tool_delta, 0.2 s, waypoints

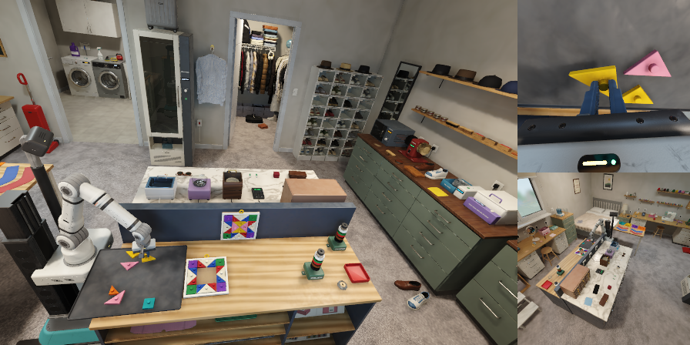R -494 1179 884, -9 99 13, -94 -4 -35, 14. Base. Camera 1255, 7 53 85, 99 -13 0

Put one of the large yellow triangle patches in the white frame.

R526457485503504539486 B500500500
